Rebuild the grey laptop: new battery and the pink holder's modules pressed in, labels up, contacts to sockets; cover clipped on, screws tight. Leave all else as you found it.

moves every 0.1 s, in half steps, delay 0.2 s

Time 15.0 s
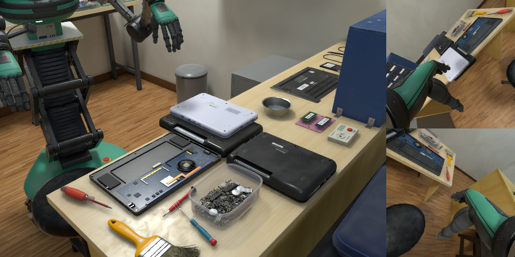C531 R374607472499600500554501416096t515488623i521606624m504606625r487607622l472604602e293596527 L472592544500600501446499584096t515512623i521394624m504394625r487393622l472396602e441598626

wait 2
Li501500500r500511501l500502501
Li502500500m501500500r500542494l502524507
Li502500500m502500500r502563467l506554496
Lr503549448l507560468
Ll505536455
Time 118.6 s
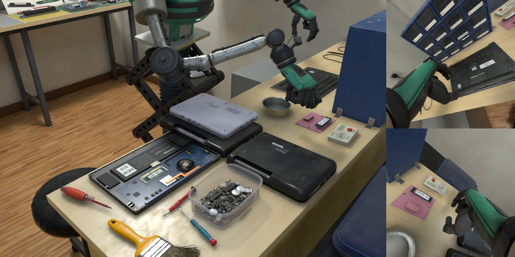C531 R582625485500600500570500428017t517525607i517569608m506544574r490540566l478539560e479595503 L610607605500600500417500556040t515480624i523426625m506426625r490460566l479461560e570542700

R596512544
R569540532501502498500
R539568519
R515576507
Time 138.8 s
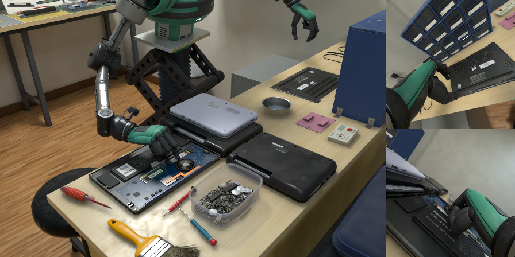C531 R484642445561575475570434471000t521544580i517548625m506544575r490540566l477539559e420603540 L610607605500600500417500556040t515480624i523426625m506426625r490460566l479461560e570542700

R467474499506508515500
R453488498511512522500i500499500
R446494497514514527500
R446496497514514527500e444440496
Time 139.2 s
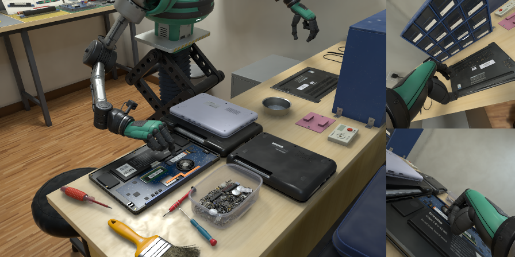C531 R480638445555580475572440467000t521544580i517549625m506544575r490540566l477539559e415599541 L610607605500600500417500556040t515480624i523426625m506426625r490460566l479461560e570542700

R452498499512514523500
R459500500511512519500
R473510499507506513500
R487518497504502508500
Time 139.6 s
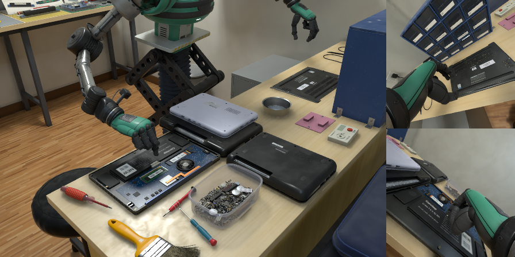C531 R468637445537590479578457454000t521544580i517548624m506544575r490540566l477539559e404588541 L610607605500600500417500556040t515480624i523426625m506426625r490460566l479461560e570542700

R496514499
hold
hold
R500502500
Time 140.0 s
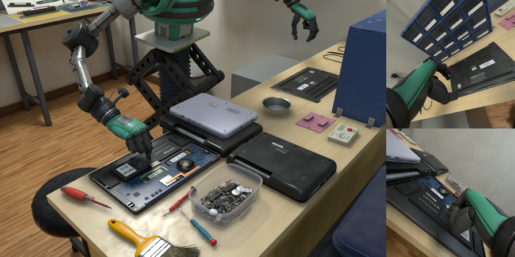C531 R464640445530593481579464450000t521544580i517548624m506544575r490540566l477539559e402585540 L610607605500600500417500556040t515480624i523426625m506426625r490460566l479461560e570542700

R500508500
R498516499
R498522499
R498524499
hold
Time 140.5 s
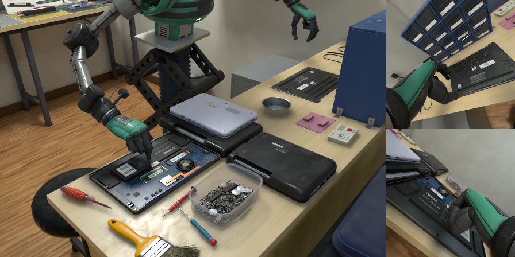C531 R464640445531593480579464450000t521544580i517547624m506544575r490540566l477539559e403586540 L610607605500600500417500556040t515480624i523426625m506426625r490460566l479461560e570542700

R498526499
R498524499
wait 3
R498522499
Ri500501500
hold
Ri500499500
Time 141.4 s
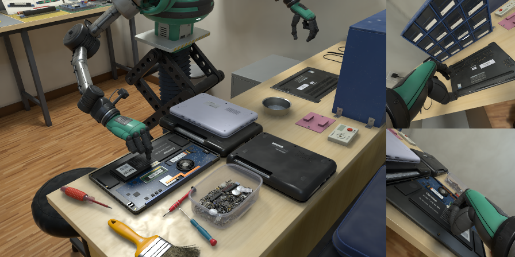C531 R464640445531593480579463450000t521544580i517547624m506544575r490540566l477539559e403587540 L610607606500600500417500556040t515480624i523426625m506426625r490460566l479461560e570542700

Ri500501500
Ri500499500
hold
hold
R500498500i500501500
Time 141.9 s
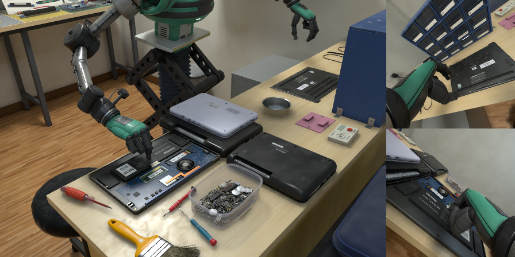C531 R464640445531593480579463450000t521544580i517548624m506544575r490540566l477539559e403586540 L610607606500600500417500556040t515480624i523426625m506426625r490460566l479461560e570542700

R499474502502502504500
R507452503507506508500i500501500 L500498497
R516444513511510514500i500502501e469442485
R525448517516512521500i500502501e474444474
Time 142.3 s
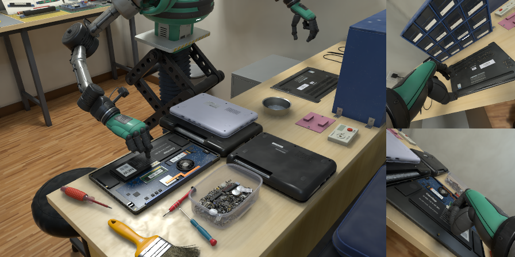C531 R464638445530593481579464450000t521544580i518546624m506544575r490540566l477539559e402585541 L610607605500600500417500556040t515480624i523426625m506426625r490460566l479461560e570542700

R530454517520516524500e485458470
R533460516521518525500e496476466
R529460515518518525500e506492467
R521466512515516523500e512506469
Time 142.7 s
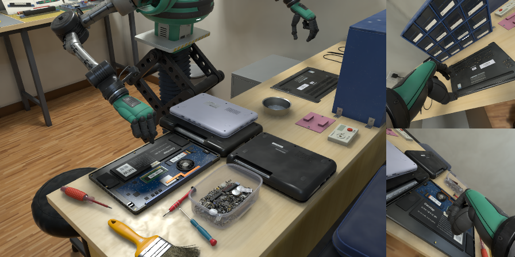C531 R468628448516598489578481440000t521544580i518548624m506544575r490540566l477539559e397574536 L610607605500600500417500556040t515480624i523426625m506426625r490460566l479461560e570542700

R517474508513512516500e516514474
R509486505507506508500e513512484
hold
hold
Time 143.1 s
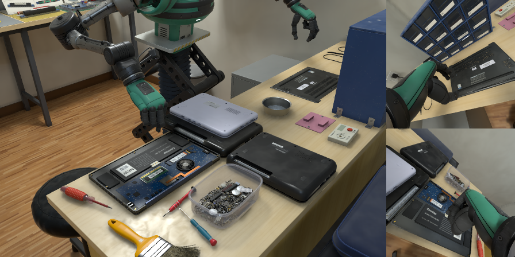C531 R473621451500600500572500430000t521544580i518548625m506544575r490540566l477539559e399574530 L610607605500600500417500556040t515480624i523426625m506426625r490460566l479461560e570542700

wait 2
Lt500504501i500495502m500504498
Lt499513502i497485502m499517488
Lt500522501i495479501m499529468
Lt500524498i495476497m500524459
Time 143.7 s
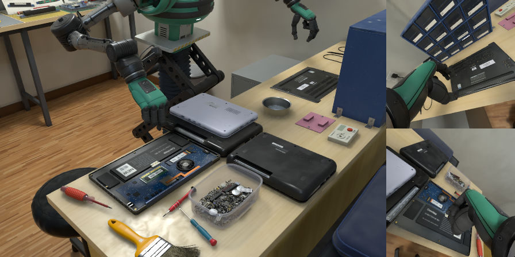C531 R473620451499600500571501430000t521544580i518548625m506544575r490540566l477539559e399575529 L610607605500600500417500556041t515482625i523424626m506427625r490460566l479461560e570542700

Lt501518497i495484496m501511466
Lm501502486
Lt500504499i498497499m500501494
Lm500500497
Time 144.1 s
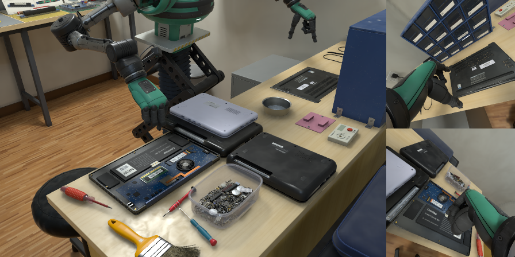C531 R473620451499600500571501430000t521544580i518548625m506544575r490540566l477539559e399575529 L610607605500600500417500556066t515508624i517397625m506456581r490460566l479461560e570542700

hold
Rt500500507i499509502
Rt498493528i497527504
Rt495469542i497546502l501500500
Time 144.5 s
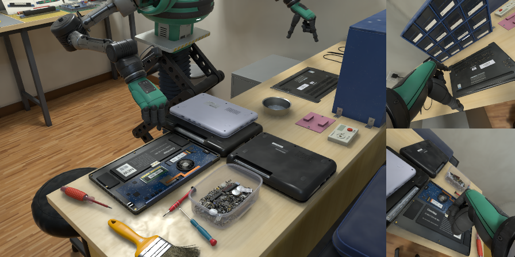C531 R473620451499600500571501430000t521544580i518548625m506544575r490540566l477539559e399575529 L610607605500600500417500556072t515512623i516395624m506457575r490460566l479461560e570542700

Rt495447532i499546498
Rt496453513l501500500
Rt499476501
Rt500492499i500510497
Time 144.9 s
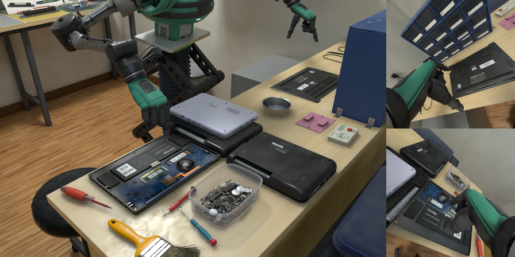C531 R473620451499600500571501430037t516515623i515589628m506544575r490540566l478539559e399575529 L610607605500600500417500556072t515512623i516394624m506457575r490460566l479461560e570542700

Rt500497499
hold
hold
Rt500499500
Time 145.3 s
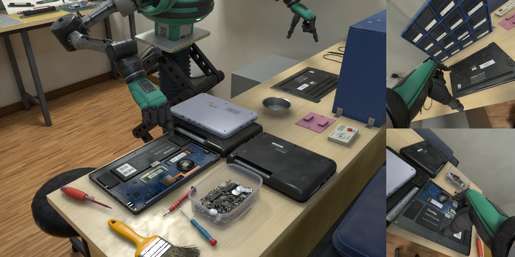C531 R473620451499600500571501430070t515489623i515604624m506544575r490540566l478539559e399575529 L610607605500600500417500556072t515512623i516394624m506457575r490460566l479461560e570542700

Rt500502501i500499500
R519500502t500512502i500494502 L504500498t500495501i500505501
R547500509t500514501i500490501 L509502495500502500500t500489501i500511501
R577500513t500511500i500489500 L517506488t500488501i500512501
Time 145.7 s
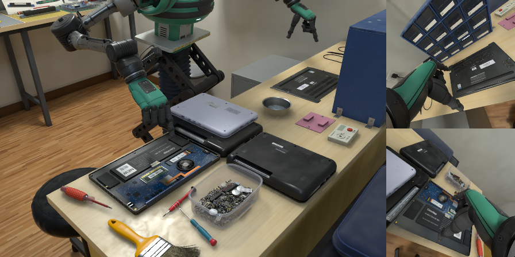C531 R473620451499600500571501430069t515489624i515603625m506544575r490540566l478539559e399575529 L610607605500600500417500556071t515512623i516395624m506457575r490460566l479461560e570542700

R597502517502500501500t500507496i500490496 L524508486500502500500t500489499i500513494
R606502519t500509491i499489489 L528510484500504500500t500490493i500514486
R608500523t500512483i500488483 L531510481500504500500t500488485i500512484
R607500530t501509486i501490487e546470421 L533510478500504500500t501490484i501510489
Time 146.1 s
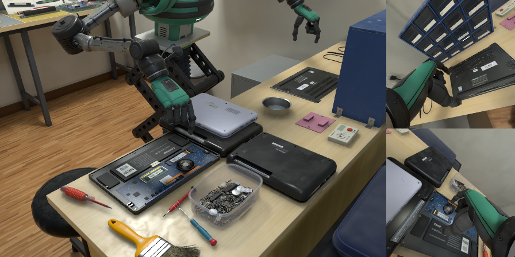C531 R490621454498600501571502430045t515505623i515588623m506544575r490540566l478539559e403575520 L614608603500600500418500558047t515496624i516413622m506457575r490460566l479461560e572547699

R606500537t501510491i502491493e551456418 L535510479500504500500t501491489i501510496
R588500535t501510497i501490499e548456431 L529510483500504500500t501489495i501510499
R558500526500502497500t501511499i501489500e536460452 L521506486t500490499i501511500
R539500521t501508500i501495500e529462464 L515504491500502500500t501490500i501505500
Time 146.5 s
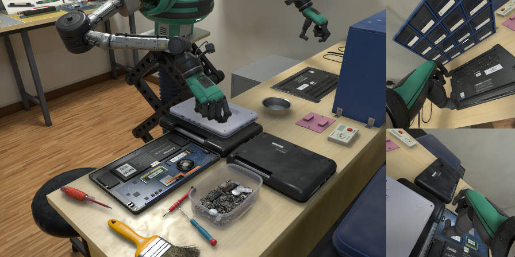C531 R513621460498600501571502430024t517519607i517573608m506544575r490540566l478539559e413568503 L621611598500600500420500560025t517482607i517428608m506457575r490460566l479461560e575556694

R535500520t501505500i501495500e530456465 L511502493t501493500i501505500
R535500520t500504500i500496500e532466470 L511502493498502499500
R536498519500500500500t499495499i500497499m500500499e529496480 L515504491t499504499i500503499l500500499
R544500522t500499499i501494498m500500497r500500498l501500498 L518508491500502500500t500499498i501507497m500500498r500499498l500500498
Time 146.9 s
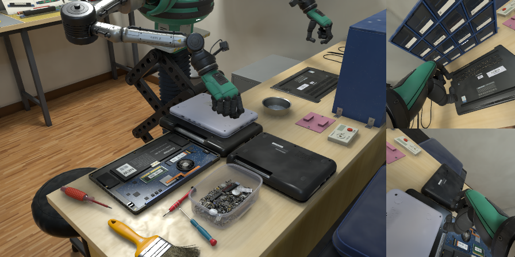C531 R522621465499600501570501429010t518529607i518565608m506544575r490540566l478539559e420559494 L624612596500600500421500562009t518471607i518437608m506457574r490460566l479461560e577560691

R556500530t500502500i500499500m501500500r500500501l501500500 L520506488500504500500t500498500i499500500m500499500r500499500l501500500
R562500537t501503501m500500501r500500501 L523506485i499498501m500500501r500500501
R571500549t500499500l500500501 L528506481500504500500t500499500i500499500m500500501r500500501
R579500561t500502500 L534510481501504498500t500499500i500499500
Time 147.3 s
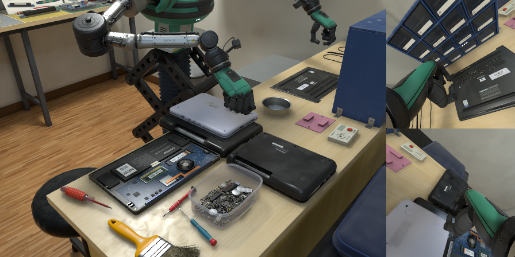C531 R532621470499600501570502429007t517530606i518561607m507543573r490540565l479539559e428567492 L628613594500600500423500564007t517470606i518440607m506456574r490459565l479461559e578563689

R583500572t500502500 L535512479500504500500
R582498577 L535512479500506500500
R580498580500502500500 L533512478500506500500
R577500580 L534510476498504499500
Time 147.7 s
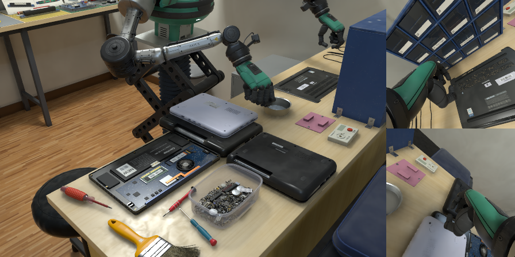C531 R548622483498600501571502429006t518531607i518562608m506543574r490540566l479539559e445585494 L635616590499600500425500566006t517468606i518438607m506457574r490460566l479461560e581568683

R570500585 L534510476498504499500
R564500590e581524530 L535510479500506500500
R558500593 L535512479500506500500
R554500595 L533512478501504498500
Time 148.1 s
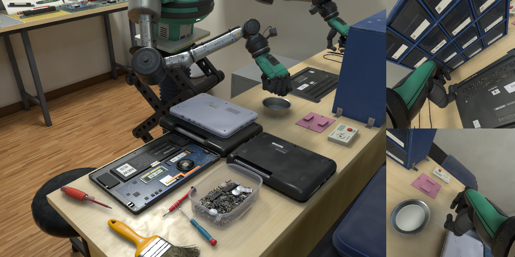C531 R564622501498600501570502428006t518532607i518562608m506543574r490540566l479539559e465594500 L643618585499600500427500569006t517468606i518438607m506457574r490460566l479461560e583573675

R552500598 L532514477500504497500
R549500599 L529518480498504499500
R545500600 L521526486
R540500604e564504551 L513530493500502500500
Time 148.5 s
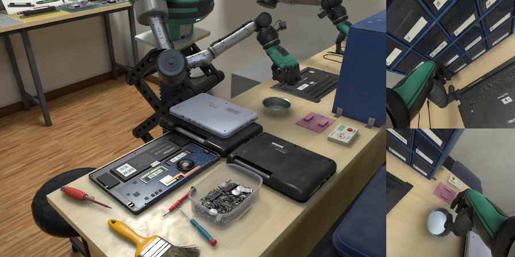C531 R576622521498600501570502428006t518532607i518562608m506543574r490540566l479539559e481598508 L650621580500600500430500571006t517468606i518438607m506457574r490460566l479461560e586575667

R530500606501502498500e557502554 L505534497
R524500607e552502557 L501534498
R521500607 L500536500
R521502607 L500536500
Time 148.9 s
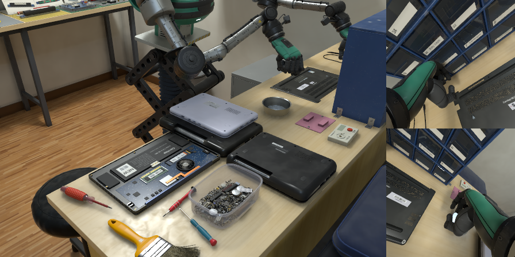C531 R584622543499600501569502428006t518532607i518562608m506543574r490540566l479539559e495600520 L653628579500600500431500572006t517468606i518438607m506457574r490460566l479461560e586577663

R518514602e543490555 L500536500
R517532591e540478533 L500536500
R509558559500500500500e529476503 L498532499
R504578527e518478481 L498530499
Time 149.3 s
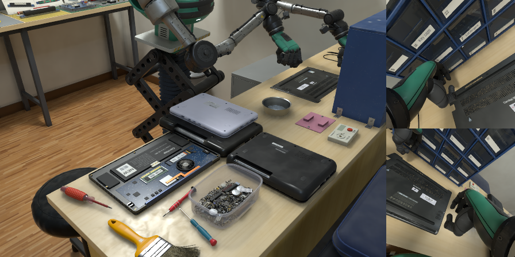C531 R588624565499600501569501428006t518532607i518562608m506543574r490540566l479539559e505599532 L653635579500600500431500572006t517468606i518438607m506457574r490460566l479461560e585580662

R499580504e508486478 L498522499
R500566497e499498489 L500516500
R498538499
hold
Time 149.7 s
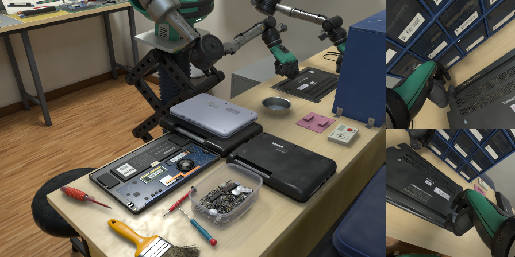C531 R589639571499600500569501428006t518532607i518562608m506543574r490540566l479539559e509595531 L653641579500600500431500572006t517468606i518438607m506457574r490460566l479461560e584582661

L498498499
hold
R500500500
hold
R497502500 L498502506500498500500
R492506504498496499500 L493510515500496500500
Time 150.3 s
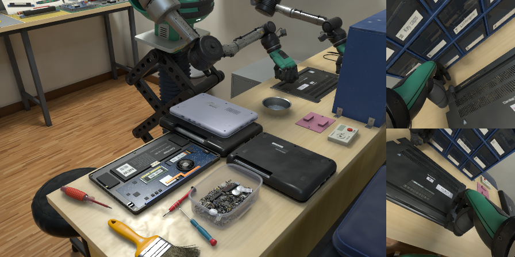C531 R589642571499600501569501428006t518532607i518562608m506543574r490540566l479539559e509595531 L653642579500600500431500572006t517468606i518438607m506457574r490460566l479461560e584582661

R491510505 L491518524500496500500
R493510505498496499500 L490520525500496500500
R496510502 L492518519500496500500
R498510499 L496518512
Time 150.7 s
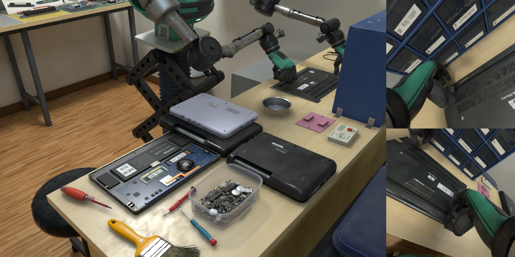C531 R588644572500600500571500429006t518532607i518562608m506543574r490540566l479539559e508596531 L651644581500600500429500571006t517468606i518438607m506457574r490460566l479461560e583583663

R498510499 L499514504
R500504500 L499508502
hold
hold
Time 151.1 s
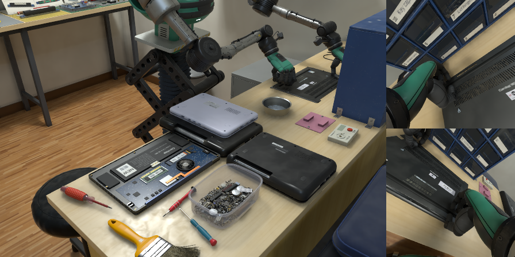C531 R588646572500600500571500430006t518532607i518562608m506543574r490540566l479539559e507597531 L650648584500600500428500570006t517468606i518438607m506457574r490460566l479461560e582584665

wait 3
R500502500 L500502500t501501501
hold
Ri500501501
hold
L500504500t500501502
R500504500
hold
R500502500 L500504500
Ri499501501 Lt500502501
hold
hold
Rt500505500i500496501 Lt500496501i500504501
Lt500496500
Ri501495500 L500502500i500505500
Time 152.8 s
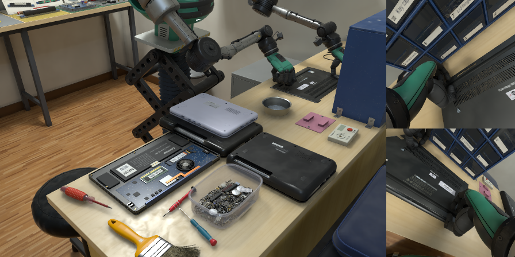C531 R588646572500600500571500430006t518532606i518562607m506543574r490540566l479539559e507597531 L650648584500600500428500570006t517468606i518438607m506457574r490460566l479461560e582584665

Ri501495500 Lt500497500i501505500
Rt500497500i501495500 Li501505500
Ri500495500 L499504502t500502500i501505500
Ri500495500 L500504500t500501499i500501499
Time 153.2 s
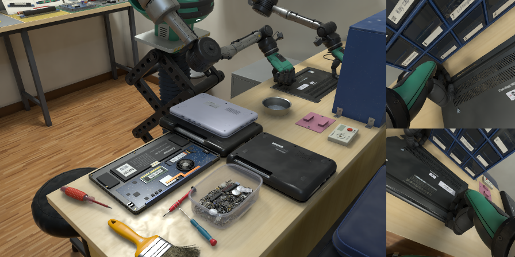C531 R588646572500600500571500430000t518536607i519557608m506543574r490540566l479539559e507597531 L650648584500600500428500570000t517464606i519443608m506457574r490460566l479461560e582584665

Rt500502499i500499499 Lt501495497i501505497m500500498r500500498l500500498
Rt501508497i501496497m500500498r500500498l500500498 Lt501490495i501508495m500500497r500500497
Rt501512494i502492495m500500497r500500497 Lt502489495i502510495m500500497r500500497l500500497
Rt501511494i502491495m500500497r500500497l501500497 Li502510494m500500497r500500497
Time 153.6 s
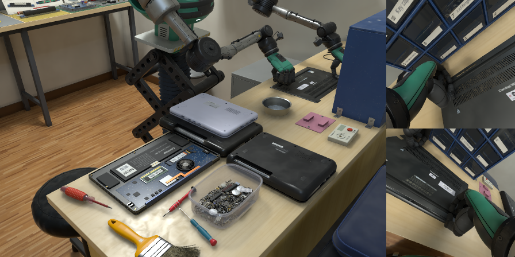C531 R588646572500600500571500430000t518534606i519553607m506543574r490540566l479539559e507597531 L650648584500600500428500570000t517464605i519447607m506457574r490460565l479461559e582584665

R502502501t501511494m500500497r500500497 Lt501488494m500500497r500500497l501499498
Ri501490494m500500497r500500497l501501498 Lm500500497r500500497l501499498
Rt502512494i502490494m500500497r500500497l501501498 L500504500t501488494m500500497r500500497l500499498
Rm500500497r500500497l500500498
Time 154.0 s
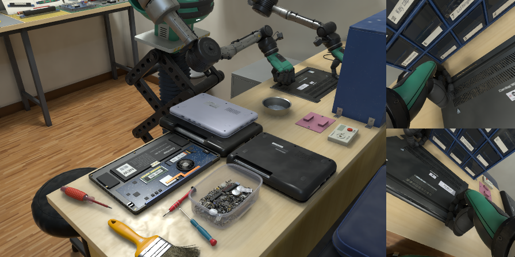C531 R588646572500600500571500430000t517536606i519553607m506543570r490540562l479539556e507597531 L650648584500600500428500570000t518464606i520447607m506456569r490460561l479460556e582584665

Rm500500497l500500498 Lm500500497r500499497l500500498
R500504500m500500497r500501497l500500498
Lm500500497l500499498
Rm500501498l500501498
